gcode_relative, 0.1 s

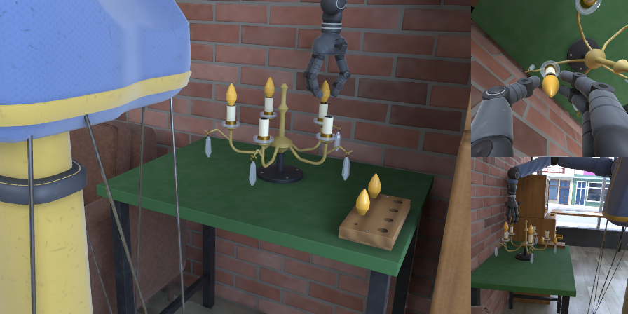R 850 -178 258, -1 0 -100, -76 65 1, 34, tips 0 -29 176, 15 28 178, -15 28 178. Base. Camera -544 -728 520, 80 51 -32, 54 -84 2

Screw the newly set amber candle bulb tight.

G91 G1 X-0.1 Y0.8 Z-0.2 A0.1 B-0.4 C10.7 S34.4
M100 (middle) 0.0 1.9 0.0
